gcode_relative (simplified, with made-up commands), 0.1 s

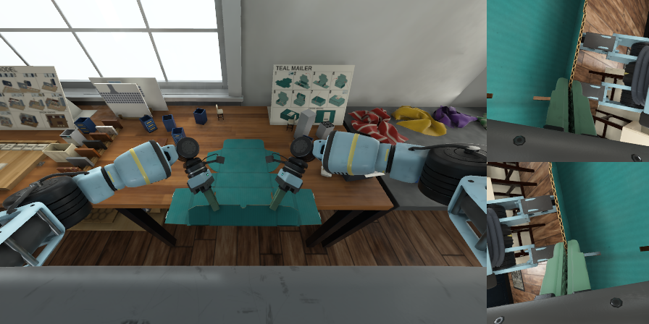R 400 -101 854, -62 45 -64, 72 0 -70, 2. L 399 92 852, -63 -44 -64, -72 0 70, 2. Base. Head 0 50. Camera 164 0 1361, 64 0 -77, 0 -100 0

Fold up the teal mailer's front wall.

T1 G91 G1 X1.6 Y0.0 Z-2.2 A-0.3 B2.7 C0.4 S0.0
T2 G91 G1 X2.5 Y0.9 Z-2.8 A0.0 B3.2 C0.0 S0.5
